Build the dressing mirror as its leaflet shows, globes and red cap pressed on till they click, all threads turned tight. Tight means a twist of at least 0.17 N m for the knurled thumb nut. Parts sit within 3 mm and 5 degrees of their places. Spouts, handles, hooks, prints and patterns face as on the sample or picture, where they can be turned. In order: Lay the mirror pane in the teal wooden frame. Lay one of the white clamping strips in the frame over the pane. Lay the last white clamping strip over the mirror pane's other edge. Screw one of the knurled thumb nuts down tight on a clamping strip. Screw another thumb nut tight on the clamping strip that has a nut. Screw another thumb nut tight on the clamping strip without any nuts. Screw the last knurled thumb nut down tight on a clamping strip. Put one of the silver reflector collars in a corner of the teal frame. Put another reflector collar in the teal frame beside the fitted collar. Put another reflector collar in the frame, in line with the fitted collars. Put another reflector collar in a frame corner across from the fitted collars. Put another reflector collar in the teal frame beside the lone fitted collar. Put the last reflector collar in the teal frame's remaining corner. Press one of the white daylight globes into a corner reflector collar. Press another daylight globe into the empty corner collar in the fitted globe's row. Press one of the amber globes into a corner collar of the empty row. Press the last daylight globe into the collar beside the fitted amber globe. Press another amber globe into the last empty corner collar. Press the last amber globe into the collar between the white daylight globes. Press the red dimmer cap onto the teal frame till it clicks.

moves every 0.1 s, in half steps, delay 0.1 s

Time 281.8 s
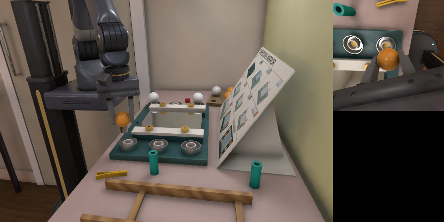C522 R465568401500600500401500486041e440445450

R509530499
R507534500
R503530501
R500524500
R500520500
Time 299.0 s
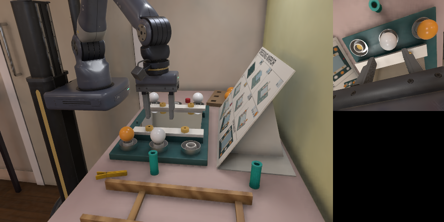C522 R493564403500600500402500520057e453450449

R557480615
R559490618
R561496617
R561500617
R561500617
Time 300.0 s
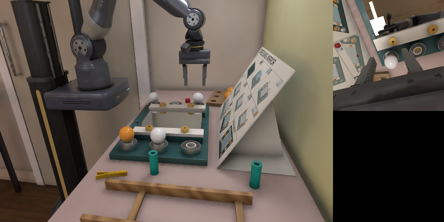C522 R525560464499600499402499520057e464444480

R583500592
R587500579
R589500559
R586500542
R580504529
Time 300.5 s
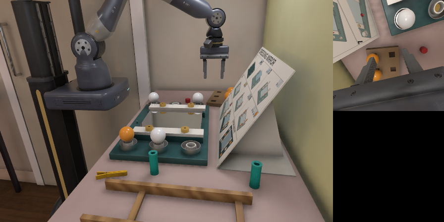C522 R549560486499600500402499520057e478452489

R570508523
R560514518
R546520514
R530526508
R514528503
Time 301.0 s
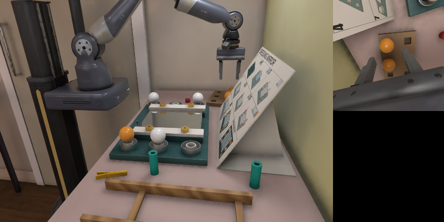C522 R565564492499600500402499520057e490465492

R503522501
R500514500
hold
hold
hold
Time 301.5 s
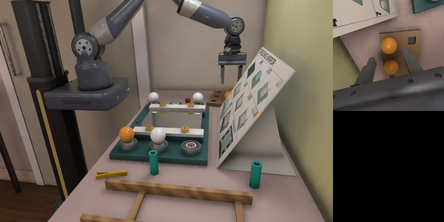C522 R566569492499600500402499520057e493469493

hold
hold
R496498498
R495498496
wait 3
R497516499
R497536499
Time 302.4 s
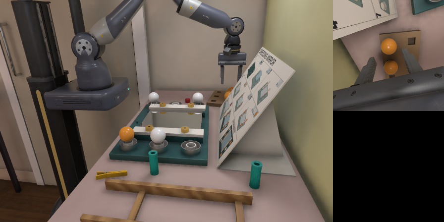C522 R566569492499600500402499520057e492469492

R496552498
R496556498
R497550499
R497538499
R497526499
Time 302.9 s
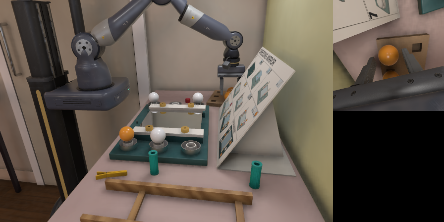C522 R566582492499600500402499520057e496475492

R499518498
R500508500
R497502499
hold
hold
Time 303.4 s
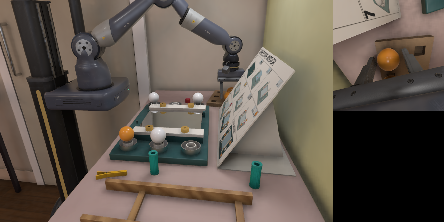C522 R566586492499600500402499520057e498477492

R500498500502500499460
R500498500502500499460
R497498499500500500460
R497498499500500500460
R497498499500500500490
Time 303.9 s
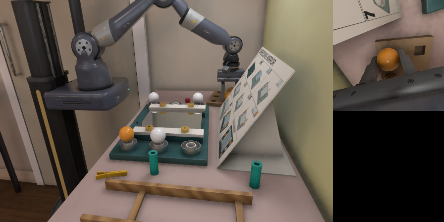C522 R566586492499600500402499520043e498477492

R499498498500500500490
R499494498500500500490
R497476499
R497450499
R497424499
R497404499
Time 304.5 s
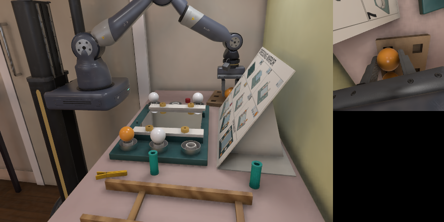C522 R566581492500600500402499520042e496474492

R496386500
R486382497500502500500
R455408483500506500500
R426446462500512500500
R419476427500518500500
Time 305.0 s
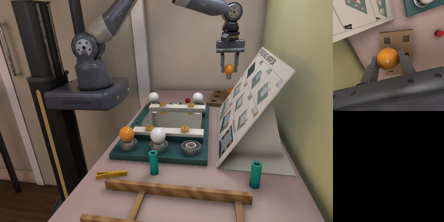C522 R562554490500600500402500522041e485459492

R428494399500522500500
R435500383501524502500
R440498380499522503500
R444498382498522501500
R445498381498524501500
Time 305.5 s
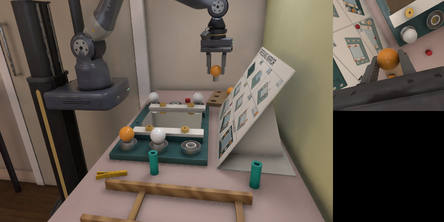C522 R543551464500600501408499540041e472450480

R445500381500524500500
R446500378500522500500
R446498378498522501500
R447498380498522501500
R446500383498524501500
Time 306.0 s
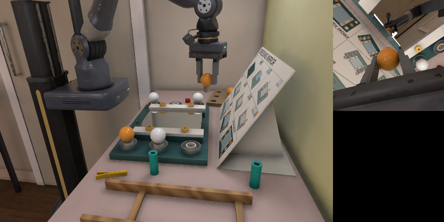C522 R530551432500600501419499559041e466449466

R449502388497522499500
R455506397497520499500
R459514408500518500500
R463524419500516500500
R470532434500512500500
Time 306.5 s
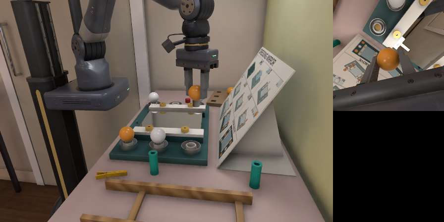C522 R517553403500600501432499574041e462454452

R479542457498508501500
R488546477498504501500
R495544491
R499538498
R498528501
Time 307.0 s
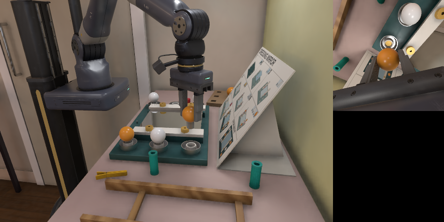C522 R513563392499600501438499578041e464461444

R498518501
hold
hold
R499498503
hold
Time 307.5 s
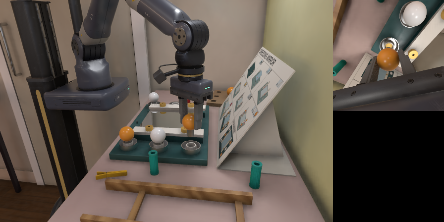C522 R513569392499600500438499578041e465463442

hold
hold
hold
R499498503
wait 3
R499516503
R501532502
